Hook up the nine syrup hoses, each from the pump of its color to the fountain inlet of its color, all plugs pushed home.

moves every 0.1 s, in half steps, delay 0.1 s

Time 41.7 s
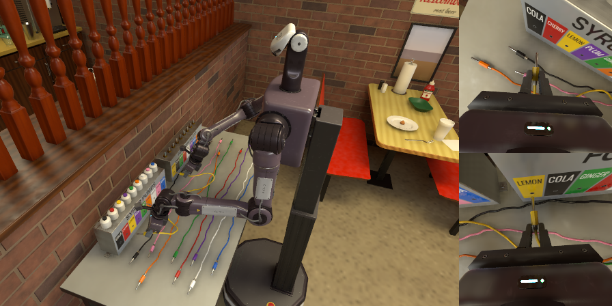C537 R449762551460591513531500595013e534679594 L422753447458591497493500600013e536704438

L487534545500538500500
L485530531502538500500
L487524516502538500500
L491514508500528502500
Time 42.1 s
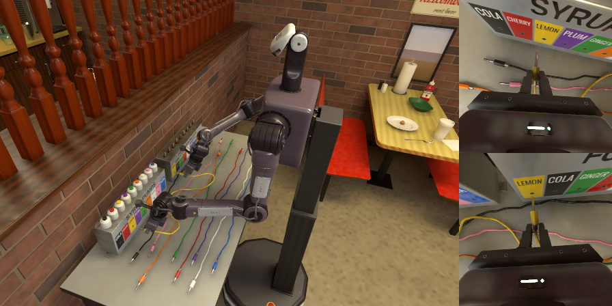C537 R449762551460591513532500595013e534680594 L419761455459591509522500598013e532704442

L498504502500514502500
hold
L502498500
hold
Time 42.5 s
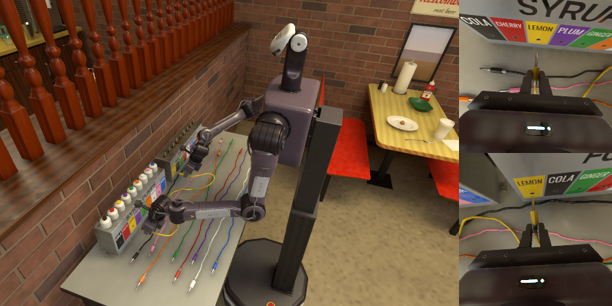C537 R449762551460591513532500595013e534680594 L418762456460591514532500595013e530704442

R498500502503500504500 L498498500
R492500503506500513500 L494496503
R490500504508500521500 L490494504
R490500504506500523500 L489494506
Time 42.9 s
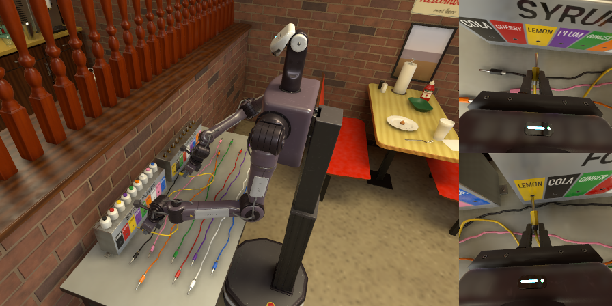C537 R448762551454587516532499595013e534679595 L417762456460591513531500595013e529704442

R489498506505500519500 L489494506
R487496506 L489496506
R487498506 L487498504
R487500504 L487498504
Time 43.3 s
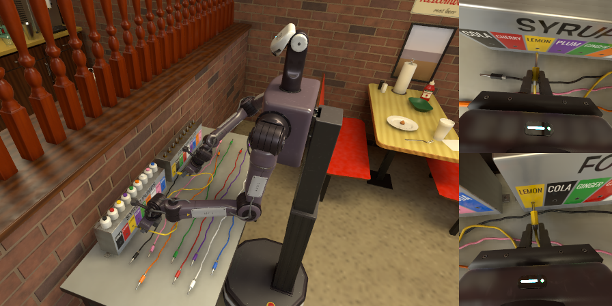C537 R445762552445582518531500595013e534677597 L414761457460591513531500595013e526704443

R481500507 L487500506
R475500510 L485500507
R471498511 L485500505
R465500512 L483500505
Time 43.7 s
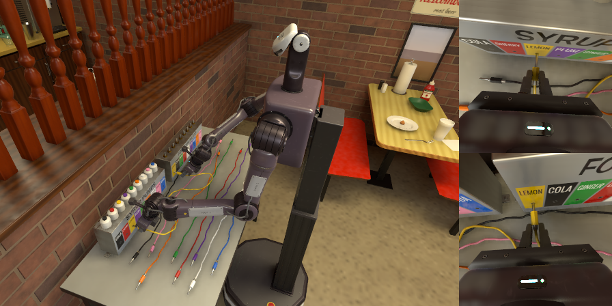C537 R445763552446582518531499595013e533677596 L412761458460591513531500595013e522703443

R465500512e483490493 L483498507
L488498504
hold
hold
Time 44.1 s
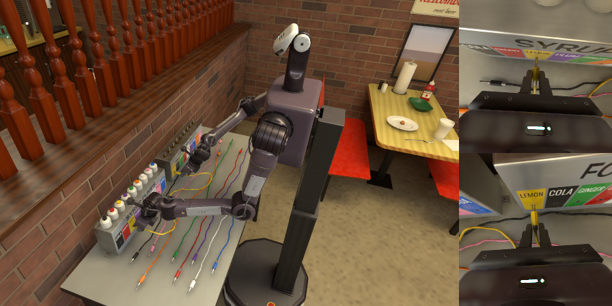C537 R444762552447583518531499595013e532677595 L410762459460591513531500595013e519703443

hold
R495500505
R516498497
R533500491
R542500487
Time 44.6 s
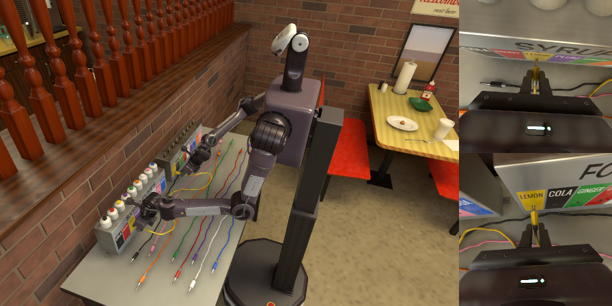C537 R444762552445581518532500595014e533677596 L409762459460591514532500595013e520703443

R539500488
hold
hold
hold
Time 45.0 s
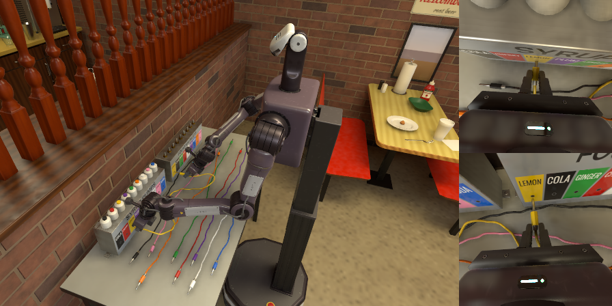C537 R449762551445581519532500595013e535677598 L408762459460591513531500595013e520703443

L496496503500498502500
L485494507501498504500
L473492509501500506500
L467490509501500508500
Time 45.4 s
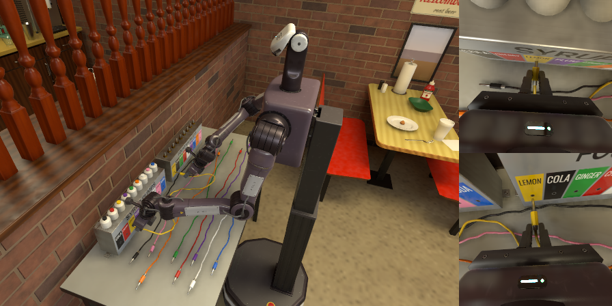C537 R449762551445581518532500595013e535677598 L408762459460591513531500595013e519703443

L465490510
L461490510504498510500
L467490509
L473488508504500510500
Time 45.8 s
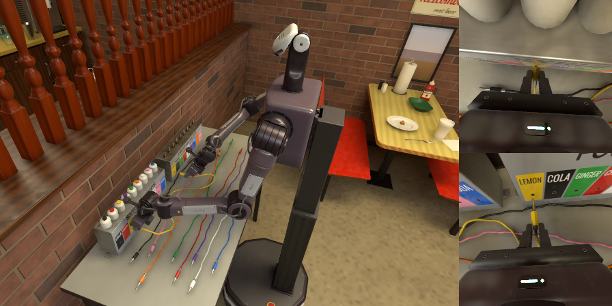C537 R450762550445581518532500595013e535677598 L405762460460591513531500595013e515702443

L471488509
L467488509
L465488510
L463488512
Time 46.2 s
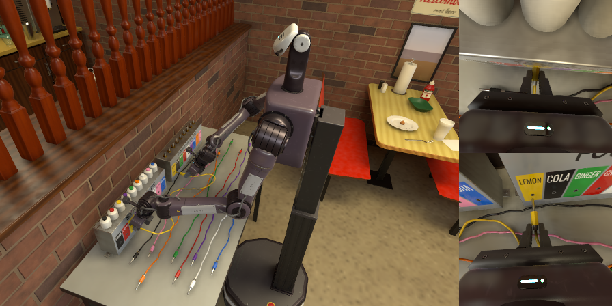C537 R450762550445581518532500595013e535677598 L405762460460591513531500595013e515701443

hold
L467488509
L487492504501500506500
L506496497500500502500
L510498498500500500500
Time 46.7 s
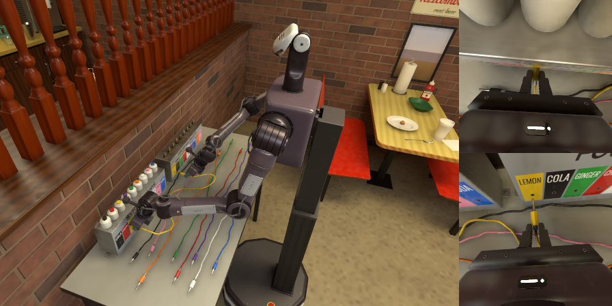C537 R450762551445581518532500595013e535677598 L405762460460591513531500595013e515702443

hold
L508498501
hold
hold
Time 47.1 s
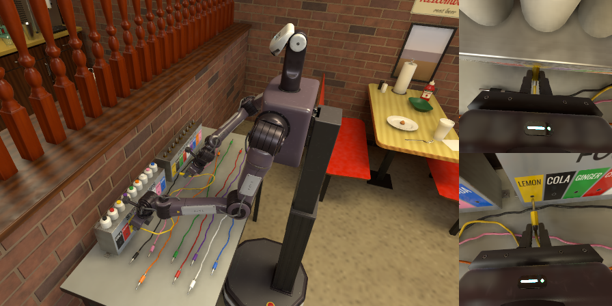C537 R449763551445582518532500595013e535677598 L405762460460591513531500595013e517702443

hold
R504508499496500487500
R506518499491500471500e491518469
R504526501488500463500e479516457
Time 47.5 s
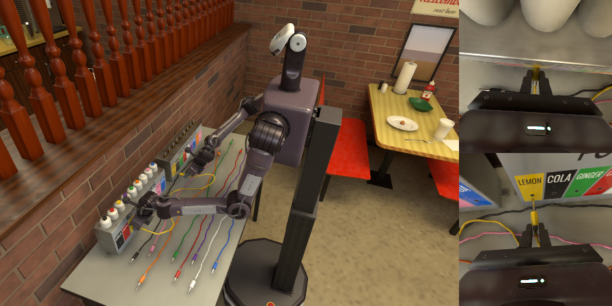C537 R449763551448584517532500595013e536678597 L405762460460590513531500595013e517702443

R500528502488500463500
R498530502488500465500
R498528502488500465500
R500522502488500465500
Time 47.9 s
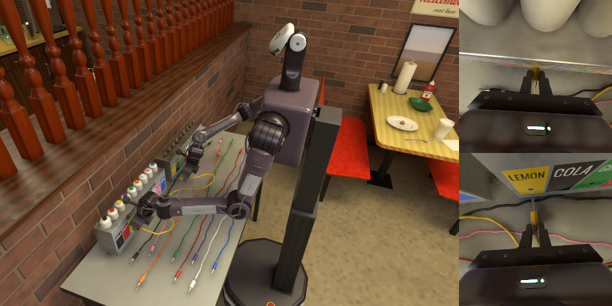C537 R448770551473596509531500595013e530681587 L405762460459590513531500595013e517702443

R502518500490500467500
R504512499495500481500
R504516499497500494513e487498470
Re497506482
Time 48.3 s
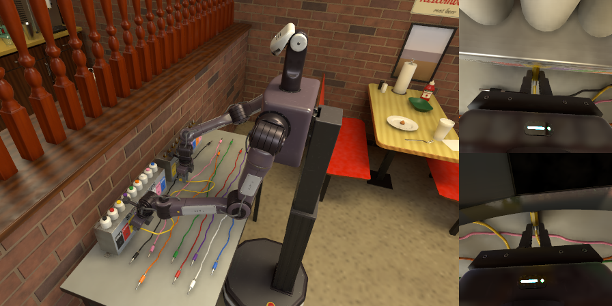C537 R448773551495600503532499595014e519677574 L405762460459590514531500595013e517702443

R504518501
hold
hold
hold
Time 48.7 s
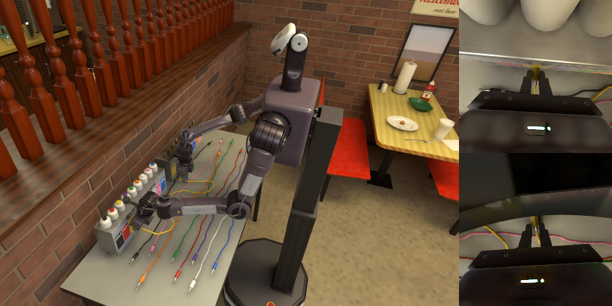C537 R448774551495600502532500595022e519677573 L405762460459590514531500595013e517702443

R502504502
R500490502504500513500
R498474502509500529500
R501462504512500535500
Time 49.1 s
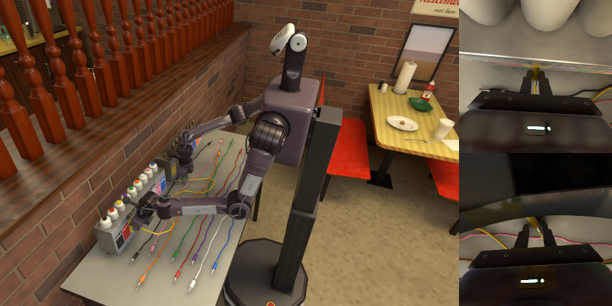C537 R448774551493600503531500595027e521679575 L405762460459590514531500595013e517702443

R503458504511500533500
R500458502509500533500
R500460502509500533500
R504474501506500521500
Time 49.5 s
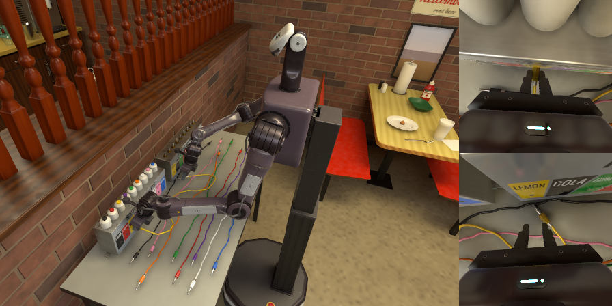C537 R447766551468594511531500595027e532681589 L405762460459590514531500595013e517702443

hold
hold
hold
hold
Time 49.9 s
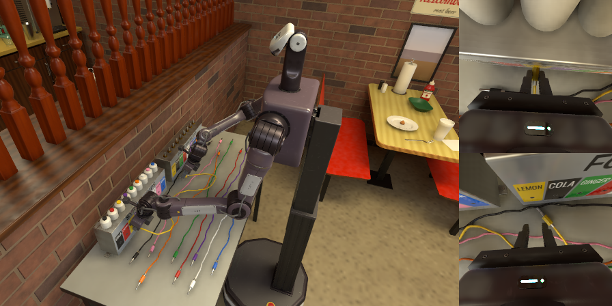C537 R447763551460591513532500595027e535681593 L405762460459590514531500595013e517702443

hold
hold
R504496501
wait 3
R504502513500484500500
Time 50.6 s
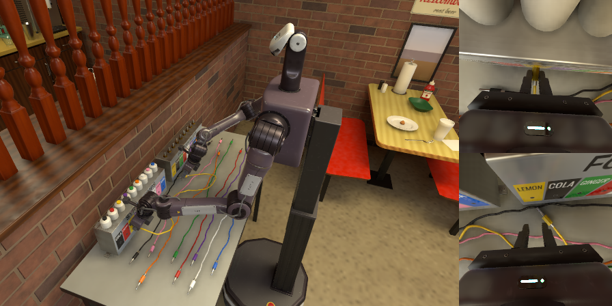C537 R447762551460591513532500595027e535681593 L405762460459590514531500595013e517702443

R502504526500466500500
R501506532500460500500
R501508530500462500500
R502514524500462500500
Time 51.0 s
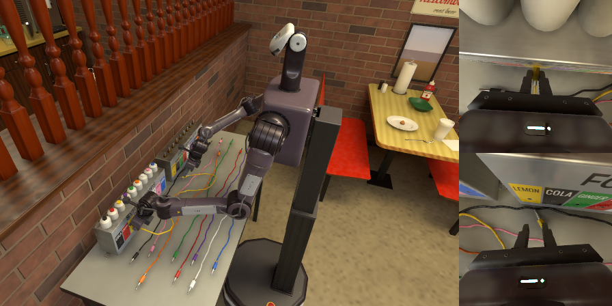C537 R447764557458591504508500600027e536677598 L405762460459590514531500595013e517702443

R503520518500462502500e494482513
R502524514500462502500
R503526508500462500500
R505524503500462500500
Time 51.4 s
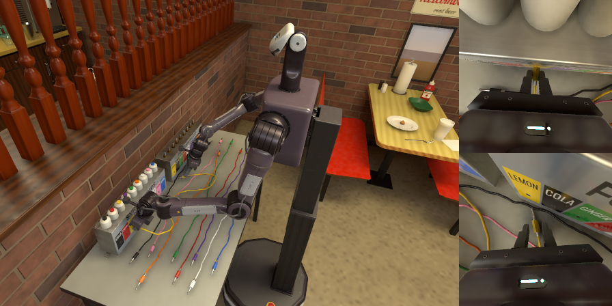C537 R447769560459591492479499598027e536674602 L405762460459590514531500595013e517702443

R502518502498464500500
R502512500500478500500
R504506499
R506504499500500500500
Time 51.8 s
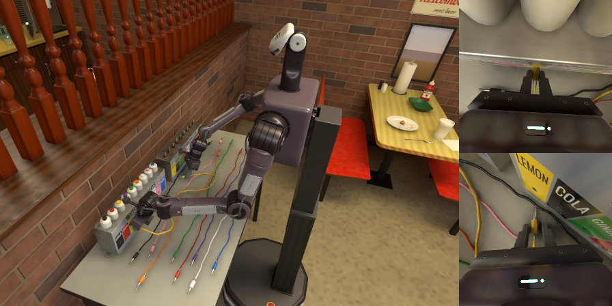C537 R447773560462591483459500591027e534673601 L405762460459590514531500595013e517702443

R504500501
hold
R504500501500500500474
hold
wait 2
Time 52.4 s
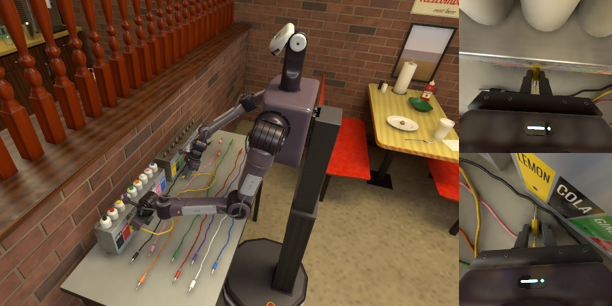C537 R447774560462591483459500591023e534673601 L405762460459590514531500595013e517702443

hold
hold
R504498499
R504484499500504500500
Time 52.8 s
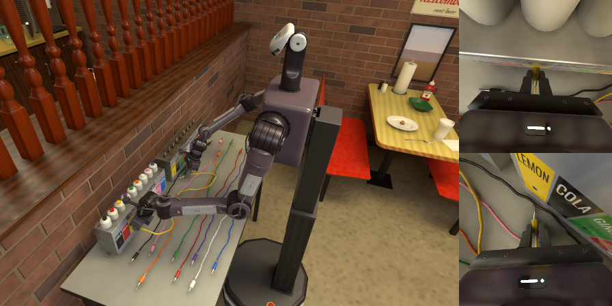C537 R447774560462591483459500591014e534673601 L405762460459590514531500595013e517702443

R506468499500512500500
R506448497500522500500
R509436492500532500500
R514428488500536502500e509490515
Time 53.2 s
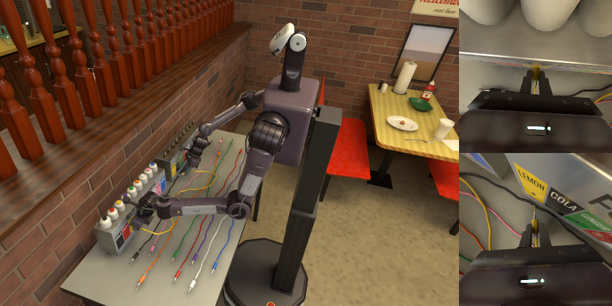C537 R447766560460591488471500596014e536672603 L405762460459590514531500595013e517702443

R523430478500536502500e504494510
R529448465500536500500
R531476456500536498500
R513514465500536500500
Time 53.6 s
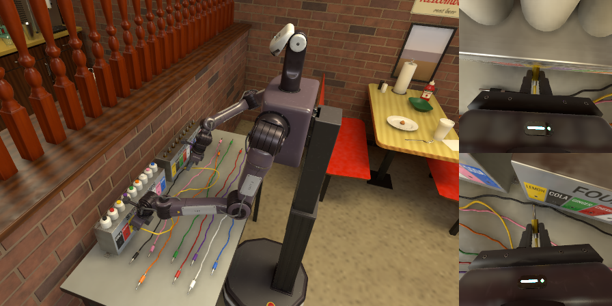C537 R452753554458591499498500600014e538671606 L405762460459590513531500595013e517702443

R493544481500536500500
R487544494500536500500
R488528502500534502500
R494512503500520502500
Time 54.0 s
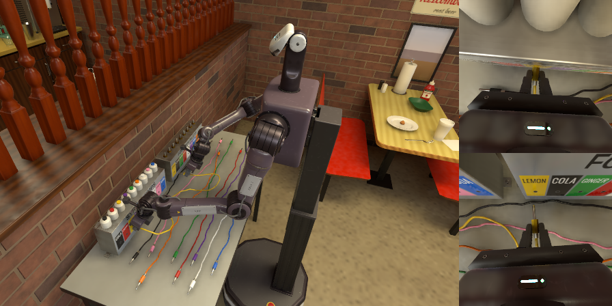C537 R450761550460591511525500597014e535678597 L405762460459590514531500595013e517702443

hold
R502498502
hold
R500498502
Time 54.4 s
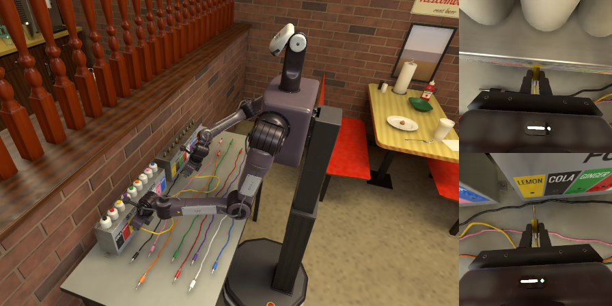C537 R450762551460591513531500595014e535680594 L405762460459590514531500595013e517702443

R487494504500500502500
R475492508501502504500
R475494510e480488491
R481496507
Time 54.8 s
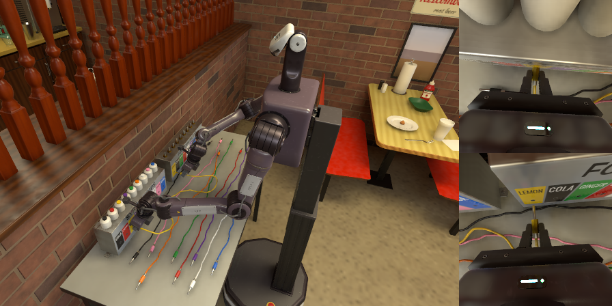C537 R445762552459590514532500595014e533679593 L405762460459590514531500595013e517702443

R483498507
R481498507500500502500
R477496510501500504500
R471494511501500506500
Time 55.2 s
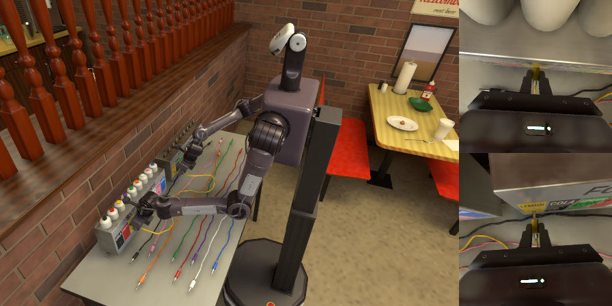C537 R441762553458590514531500595014e530678592 L405762460459590514531500595013e517702443

R464494514
R466492514501500508500
R462490516
R458490517
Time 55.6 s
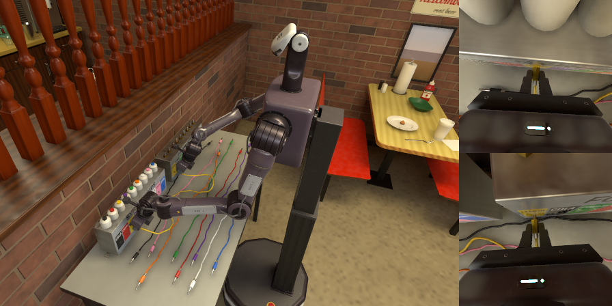C537 R439762554458589514530499595013e529677590 L405762460459590514531500595013e516702443

R456490517
R458490517
R462488514500502510500
R466488514
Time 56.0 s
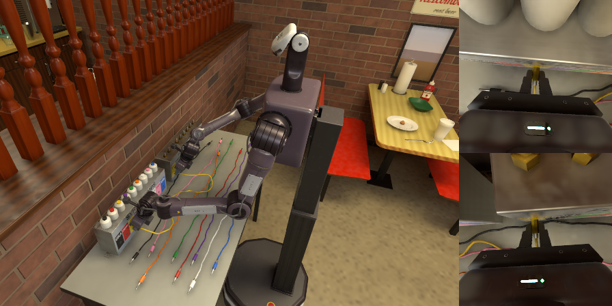C537 R437762555458590514530499595014e527677589 L405762460459590514531500595013e516702443

R464488514
R462488514
hold
R464490514
R483492509499502506500
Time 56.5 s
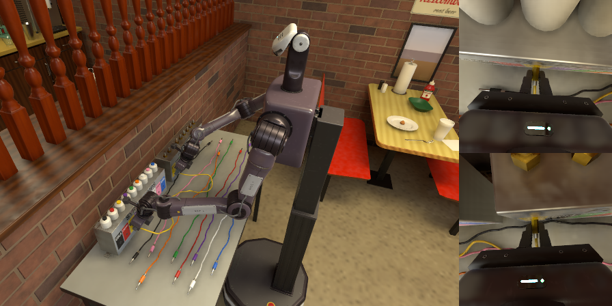C537 R437762555458590514530499595013e527677589 L405762460459590514531500595013e516702443

R504496501498502502500
R508498499498502500500
hold
R506498499
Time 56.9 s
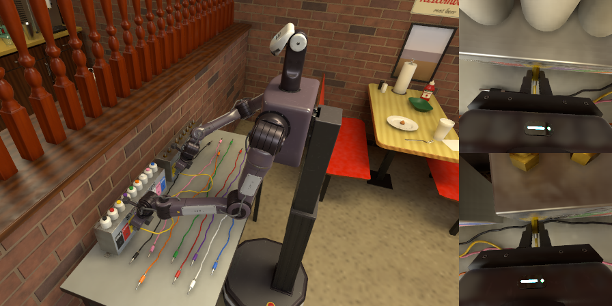C537 R437762555458590514531500595013e528678590 L405762460459590514531500595013e517702443

hold
hold
R504498499 L506498497
R504498499500500500514 L502498500500500500514
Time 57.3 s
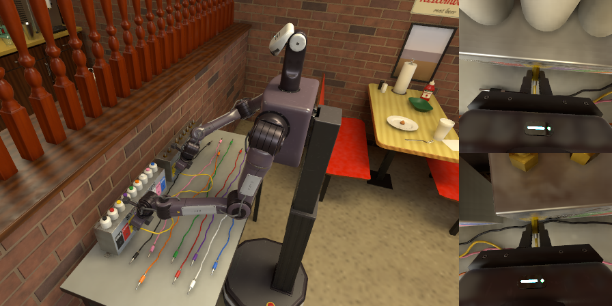C537 R437762555458590513531500595013e528678590 L405762460459590514531500595013e517702443

L500498500
R504498499
hold
hold
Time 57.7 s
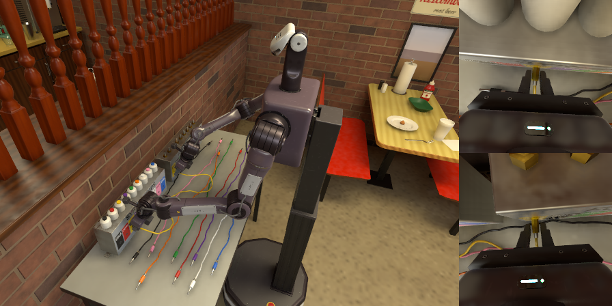C537 R437762554458590513531500595027e528678590 L405762460459590514531500595025e516702443

hold
R502496502500500500496 L504498499500498500500
R513482504500504500500e499494508 L508492499500494500500
R524466508498512502500 L510484498500490500500
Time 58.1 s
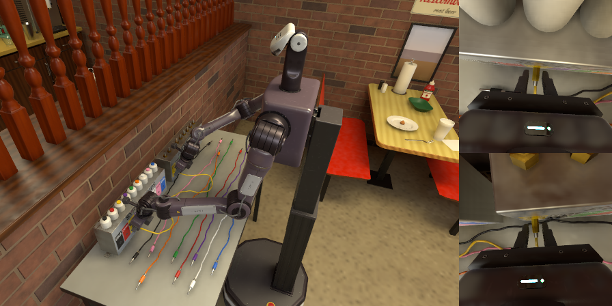C537 R437761554458590514531500595027e528678590 L405762460459590513530500595027e516702443

R536458520497522505500 L513478496500480500500
R543458540497532505500 L515476491500470500500
R546466555497536505500 L516474487500466500500
R543474564497536507500 L515474481500464500500
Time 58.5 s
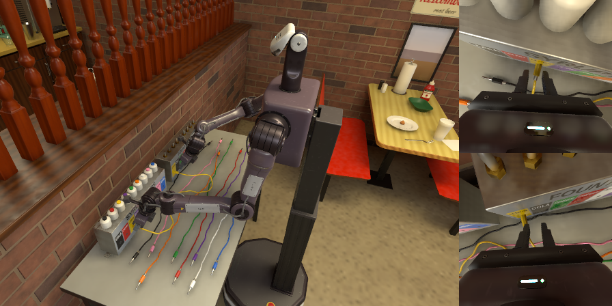C537 R445753560459589520549503587023e534678596 L408757458458590506513499599027e520703443

R542480570497536507500e541504528 L515478479500464500500
R538486573497538505500e536500524 L512482476498466500500
R537490575497538505500 L510486472498466500500
R535494575497536505500 L507488468500466500500
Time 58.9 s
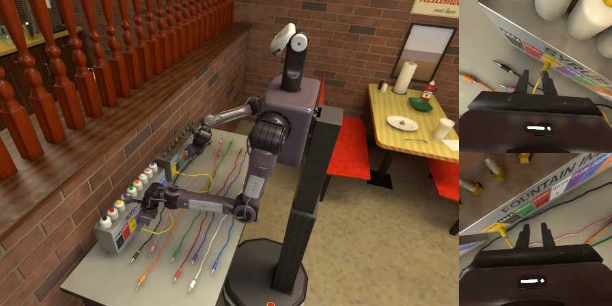C537 R454749576462588529571508570023e544680602 L410753453458590494486500599027e523703440

R535498575497536507500 L507494468500466500500
R533500578497536507500 L507498466500464500500
R533502578497536505500e527498514 L505500467500464500500
R531506576497536505500e522496513 L503502467500466500500
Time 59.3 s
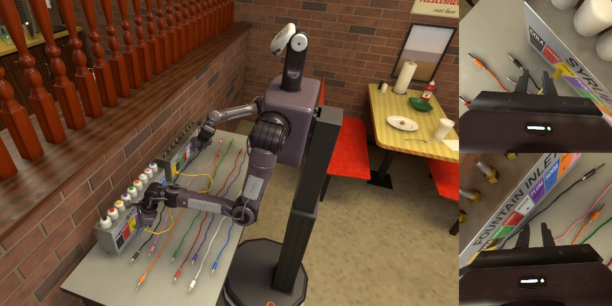C537 R461749593467587536587513548023e554680606 L411752446461591483460500592027e522702436

R529508576497536507500e522496511 L501506469500466500500
R529508576499536506500 L501508467500466500500
R527510577499536506500e522508498 L501512471500466500500
R527514577497536505500e521512492 L501514471500464500500
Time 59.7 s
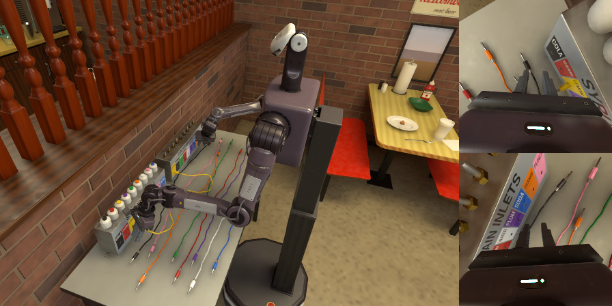C537 R467751610474587543596518522023e560679609 L411754439467591474437499578027e518701433

R527518575497536505500e518514489 L502518473500464500500
R524522573497536507500e511512490 L500520476500466500500
R519528568497536507500 L499524482500466500500
R514528561497536507500 L500522488500466500500
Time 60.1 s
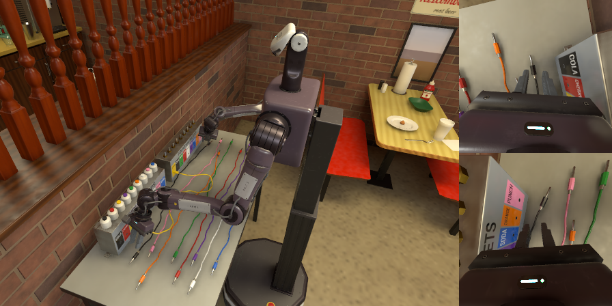C537 R472756627483587546597522494023e564682607 L411759434475591466419500558027e512699434

R507528541497536507500e482518477 L501518494500466500500
R501526520497534507500 L501512496500468500500
R503514506498522502500 L502506498500480500500
hold
